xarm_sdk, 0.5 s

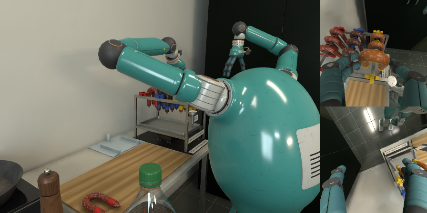R 329 -279 403, 0 0 -100, 0 100 0, 126, tips 0 -75 146, 12 74 147, -12 74 147. L 408 37 379, 37 -64 -67, -88 -47 -4, 64, tips 0 43 146, 12 -40 147, -12 -37 146. Base. Camera -476 757 504, 81 -54 -23, -55 -83 1
right.set_servo_cartesian([329.4, -278.5, 402.6, 179.9, 0.1, 179.9])
right.set_gripper_position(850)
right.move_thumb(0.0, -74.9, 145.6)
right.move_index(11.5, 73.7, 146.7)
right.move_middle(-11.5, 73.7, 146.7)
left.set_servo_cartesian([408.4, 37.4, 378.9, -177.0, -47.5, -64.4])
left.set_gripper_position(435)
left.move_thumb(0.0, 42.8, 145.6)
left.move_index(11.5, -40.2, 146.7)
left.move_middle(-11.5, -37.4, 146.3)
base.move(0.0, 0.0, 0.0)

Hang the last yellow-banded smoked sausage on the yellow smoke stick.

right.set_servo_cartesian([329.3, -278.7, 402.3, 179.9, 0.1, 179.9])
left.set_servo_cartesian([408.5, 37.5, 297.6, -177.9, -47.4, -63.2])
left.set_gripper_position(337)
left.move_thumb(0.0, 24.9, 143.1)
left.move_index(11.5, -24.3, 144.6)
left.move_middle(-11.5, -26.9, 145.2)
